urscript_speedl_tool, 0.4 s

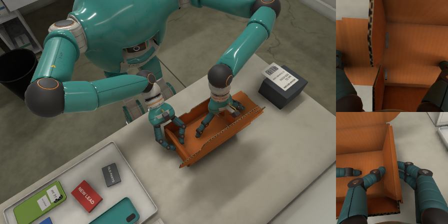R -12 761 324, 39 65 -65, -86 0 -52, 19, tips 0 -21 145, 12 14 145, -12 15 145. L 154 796 420, 12 98 -15, -82 1 -57, 126, tips 0 101 126, 12 -101 129, -12 -103 128. Base. Camera 794, -4 86 51, 100 5 0

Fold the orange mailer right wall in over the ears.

speedl(in_tool([0.000, 0.003, -0.004, 0.04, 0.00, -0.05]), a=5) # right
rq_move(223) # right
set_thumb([0.000, -0.051, 0.019]) # right
set_index([0.000, 0.045, 0.019]) # right
set_middle([0.000, 0.044, 0.017]) # right
speedl(in_tool([-0.001, 0.001, 0.000, 0.00, 0.00, 0.00]), a=5) # left
rq_move(0) # left
set_thumb([0.000, 0.000, 0.000]) # left
set_index([0.000, 0.000, 0.000]) # left
set_middle([0.000, 0.003, 0.004]) # left
set_base([0.000, 0.000, 0.000])
